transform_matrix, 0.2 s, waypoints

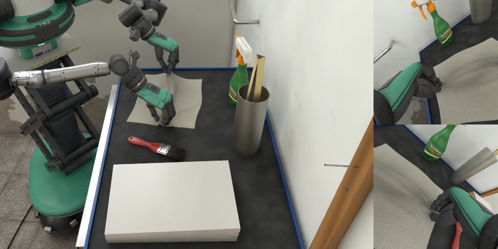R 600 82 15, 6 -2 -100, 80 60 4, 9, tips 15 33 124, 21 56 126, 4 57 125, -13 57 122, -28 58 109. L 464 243 54, 9 -2 -100, -70 -71 -5, 0, tips 15 -40 125, 24 -50 126, 3 -49 125, -12 -47 122, -27 -49 110. Camera 1230 -458 761, -51 53 -68, 72 70 0
right matrix: -0.598 0.799 0.058 0.600 0.800 0.600 -0.018 0.082 -0.050 0.036 -0.998 0.015; gripper: 0.009; thumb: 0.015 0.033 0.124; index: 0.021 0.056 0.126; middle: 0.004 0.057 0.125; ring: -0.013 0.057 0.122; little: -0.028 0.058 0.109
left matrix: 0.704 -0.704 0.092 0.464 -0.706 -0.708 -0.020 0.243 0.079 -0.051 -0.996 0.054; gripper: 0.000; thumb: 0.015 -0.040 0.125; index: 0.024 -0.050 0.126; middle: 0.003 -0.049 0.125; ring: -0.012 -0.047 0.122; little: -0.027 -0.049 0.110

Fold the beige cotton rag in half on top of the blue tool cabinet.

right matrix: -0.598 0.799 0.058 0.598 0.800 0.600 -0.019 0.080 -0.050 0.035 -0.998 0.013; gripper: 0.000; thumb: 0.015 0.037 0.124; index: 0.021 0.050 0.125; middle: 0.004 0.052 0.125; ring: -0.013 0.052 0.122; little: -0.027 0.053 0.109
left matrix: 0.704 -0.704 0.091 0.464 -0.706 -0.708 -0.020 0.243 0.078 -0.051 -0.996 0.053; thumb: 0.017 -0.057 0.118; index: 0.020 -0.039 0.121; middle: 0.004 -0.044 0.123; ring: -0.012 -0.048 0.122; little: -0.028 -0.050 0.109
